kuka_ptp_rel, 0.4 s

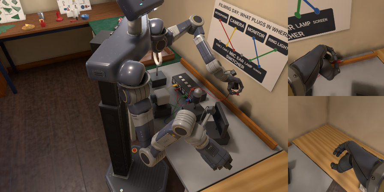R joints 43 31 -10 123 25 -110 30, 443 -329 318, 24 35 -90, 82 -57 0, 29, tips 15 25 124, 23 69 126, 6 69 125, -10 40 66, -21 39 60. L joints 47 91 -116 101 32 -56 136, 578 211 202, 35 -32 -88, -72 -69 -3, 0, tips 17 -35 106, 22 -56 109, 7 -45 62, -10 -43 56, -22 -42 51. Torso joints 689. Base. Camera 277 -804 1011, -19 72 -67, 97 24 -1

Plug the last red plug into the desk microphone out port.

R: PTP_REL {A1 0.07, A2 -0.36, A3 -0.01, A4 0.09, A5 -0.05, A6 0.24, A7 -0.18}
L: PTP_REL {A1 -0.13, A2 -0.10, A3 0.04, A4 -0.02, A5 0.17, A6 -0.49, A7 0.18}
L: GRIP(0.5)
L: SET_thumb({thumb_x -0.4, thumb_y 6.7, thumb_z 4.1})
L: SET_index({index_x -2.1, index_y -5.9, index_z 4.9})
L: SET_middle({middle_x 0.0, middle_y -1.0, middle_z 0.1})
SET_torso({t1 1.5})
